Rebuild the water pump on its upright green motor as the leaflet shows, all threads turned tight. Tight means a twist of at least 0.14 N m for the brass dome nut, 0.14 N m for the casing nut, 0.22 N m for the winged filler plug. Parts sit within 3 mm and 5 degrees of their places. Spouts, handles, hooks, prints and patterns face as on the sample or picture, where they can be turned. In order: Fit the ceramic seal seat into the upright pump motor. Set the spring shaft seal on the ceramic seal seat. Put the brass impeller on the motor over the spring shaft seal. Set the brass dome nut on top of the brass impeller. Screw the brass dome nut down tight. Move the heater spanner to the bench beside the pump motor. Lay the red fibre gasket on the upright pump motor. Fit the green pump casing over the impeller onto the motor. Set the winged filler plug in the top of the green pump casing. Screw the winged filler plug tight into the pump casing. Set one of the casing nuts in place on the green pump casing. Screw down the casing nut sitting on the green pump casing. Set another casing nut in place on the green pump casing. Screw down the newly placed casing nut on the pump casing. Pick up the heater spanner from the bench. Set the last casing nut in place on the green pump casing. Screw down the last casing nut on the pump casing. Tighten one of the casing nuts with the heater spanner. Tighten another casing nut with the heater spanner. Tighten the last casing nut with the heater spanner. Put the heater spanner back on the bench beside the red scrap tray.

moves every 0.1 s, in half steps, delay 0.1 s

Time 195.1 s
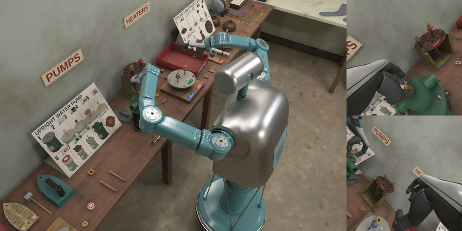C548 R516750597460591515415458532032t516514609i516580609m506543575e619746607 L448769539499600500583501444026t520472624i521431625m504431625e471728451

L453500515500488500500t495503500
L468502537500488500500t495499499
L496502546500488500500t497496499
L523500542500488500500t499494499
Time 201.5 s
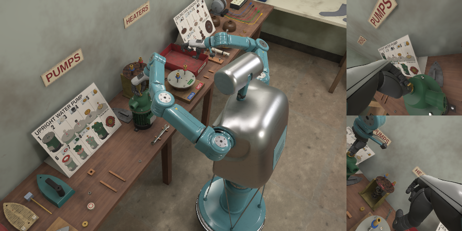C548 R516750597460591515415458532032t516514609i516580609m506543575e619746607 L450769540500600500596500530000t515461624i519446625m504446626e484727475

L500500500500550500500t505464479i501528485m501515492
L500500502500552500500i499528485m501514492
L502500500500552500500m502513493
L502500500500552498500
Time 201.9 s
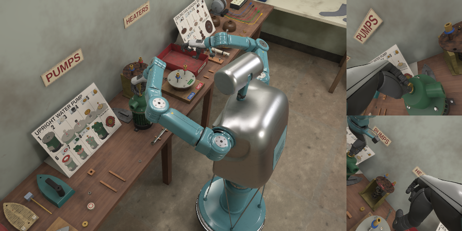C548 R516750597460591515415458532032t516514609i516580609m506543575e619746607 L450769539500600500600500493000t516461624i520446625m505448625e478726465

L502500502500552498500e481502456
L502500502500552498500
L504500503500552500500
L504500503502552498500
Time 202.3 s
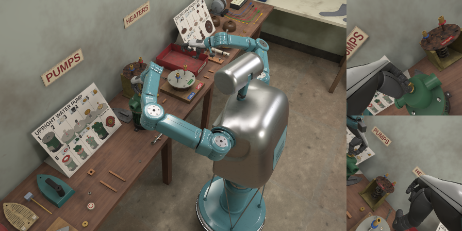C548 R516750597460591515415458532032t516514609i516580609m506543575e619746607 L449769539500600500590500456000t517461624i521446625m508448625e473727456

L504500503500552498500
L504500503500554500500
L504500503500554500500
L504500503500550498500e493514481
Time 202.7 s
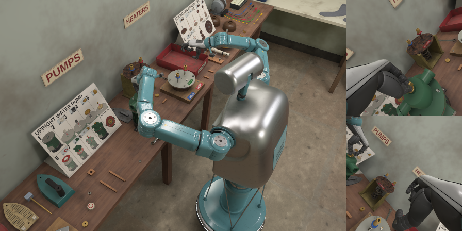C548 R516750597460591515415458532032t516514609i516580609m506543575e619746607 L449769539499600500566500425000t519461624i521446626m508449625e470730449

L504500501500540498500
L504500501500530498500
Lt498462478m497509495
hold
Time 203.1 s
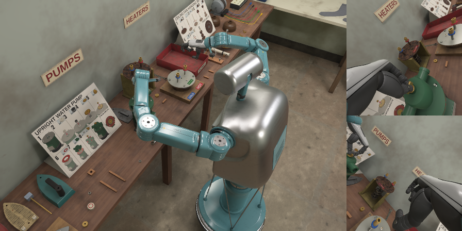C548 R516750597460591515415458532032t516514609i516580609m506543575e619746607 L449769539500600501544501410000t521461624i520445626m508451624e469733446

L506500503498502500500i498529484m498507496
Lm500504498
hold
hold
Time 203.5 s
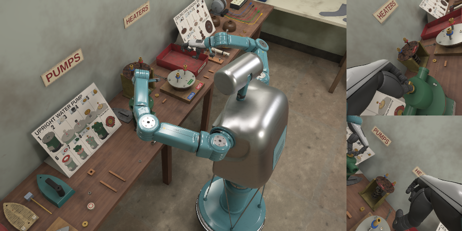C548 R516750597460591515415458532032t516514609i516580609m506543575e619746607 L449769539500600500544500410000t521461624i521445626m504453623e469733446

L504500501500512498500t496462478m500503498
L504500501500522498500
L504500503500516498500
hold
